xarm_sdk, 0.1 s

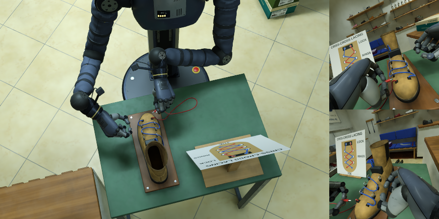R 493 -211 105, -6 77 -63, 99 14 8, 6, tips 18 32 107, 18 62 108, 7 43 74, -10 40 66, -21 39 59. L 437 -96 87, 46 -20 -86, -88 -26 -41, 0, tips 17 -37 106, 19 -53 108, 7 -45 63, -10 -43 56, -22 -42 51. Base. Camera 1085 -153 1589, -40 5 -92, 14 99 -1
right.set_servo_cartesian([493.0, -211.2, 105.0, 172.5, -50.3, 104.1])
right.set_gripper_position(50)
right.move_thumb(18.0, 32.0, 106.6)
right.move_index(18.1, 61.8, 108.0)
right.move_middle(6.5, 43.4, 74.3)
right.move_ring(-10.0, 40.1, 65.9)
right.move_little(-21.5, 39.2, 59.5)
left.set_servo_cartesian([437.3, -95.7, 87.4, -154.6, -17.3, -81.7])
left.set_gripper_position(0)
left.move_thumb(17.3, -36.8, 106.2)
left.move_index(18.9, -53.0, 108.1)
left.move_middle(6.6, -45.0, 62.5)
left.move_ring(-10.2, -43.0, 56.2)
left.move_little(-22.2, -42.1, 51.1)
base.move(0.0, 0.0, 0.0)

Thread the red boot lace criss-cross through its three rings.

right.set_servo_cartesian([492.3, -205.2, 98.5, 174.6, -51.3, 103.0])
right.move_index(18.0, 61.5, 108.0)
right.move_middle(5.7, 43.6, 74.7)
right.move_ring(-10.1, 40.1, 66.0)
right.move_little(-20.8, 39.5, 59.5)
left.set_servo_cartesian([458.1, -117.8, 84.6, -153.6, -15.0, -89.0])
left.move_thumb(18.1, -43.0, 103.2)
left.move_index(20.0, -47.4, 104.5)
left.move_middle(6.5, -45.0, 62.4)
left.move_ring(-10.3, -43.1, 56.1)
left.move_little(-21.7, -41.6, 51.5)
